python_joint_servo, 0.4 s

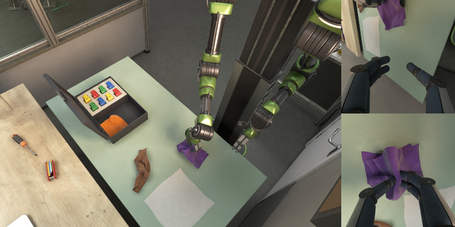R joints -40 16 66 -24 -103 -51, 445 52 921, 0 15 -99, 0 99 15, 0, tips 0 -9 144, 12 8 146, -12 8 146. L joints 3 -42 124 0 -79 -4, 285 227 977, 67 -1 -74, -74 0 -67, 35, tips 0 27 146, 12 -25 147, -12 -26 147. Torso joints 841. Base. Camera 928 346 2084, -39 -39 -83, -74 67 3
right.servo_j([-0.702, 0.287, 1.155, -0.417, -1.795, -0.893])
right.gripper.move(0.000)
right.move_thumb(0.000, -0.009, 0.144)
right.move_index(0.012, 0.008, 0.146)
right.move_middle(-0.012, 0.008, 0.146)
left.servo_j([0.061, -0.741, 2.158, 0.005, -1.380, -0.070])
left.gripper.move(0.035)
left.move_thumb(0.000, 0.027, 0.146)
left.move_index(0.012, -0.025, 0.147)
left.move_middle(-0.012, -0.026, 0.147)
torso.move(0.841)
base.move(0.000, 0.000, 0.000)

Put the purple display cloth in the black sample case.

right.servo_j([-0.658, 0.223, 1.350, -0.356, -1.838, -0.965])
right.move_thumb(0.000, -0.007, 0.143)
right.move_index(0.012, 0.006, 0.145)
right.move_middle(-0.012, 0.007, 0.145)
left.servo_j([0.059, -0.741, 2.157, 0.005, -1.380, -0.068])
left.move_thumb(0.000, 0.026, 0.145)
left.move_index(0.012, -0.026, 0.147)
